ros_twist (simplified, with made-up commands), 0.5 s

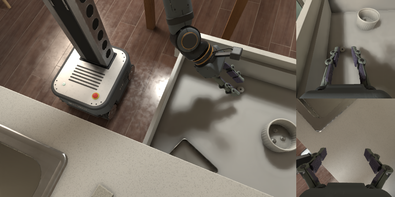R 520 -227 248, 30 31 -90, 74 -68 1, 106. L 102 778 48, 2 77 -63, 100 -2 0, 36. Camera 435 670 633, -31 -20 -93, -38 92 -7

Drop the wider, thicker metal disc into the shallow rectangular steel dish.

right_twist: {linear: {x: 0.000, y: 0.000, z: 0.000}, angular: {x: 0.00, y: 0.00, z: 0.00}}
right_gripper: {position: 0.106}
left_twist: {linear: {x: -0.008, y: 0.014, z: -0.010}, angular: {x: 0.00, y: 0.01, z: 0.00}}
left_gripper: {position: 0.036}
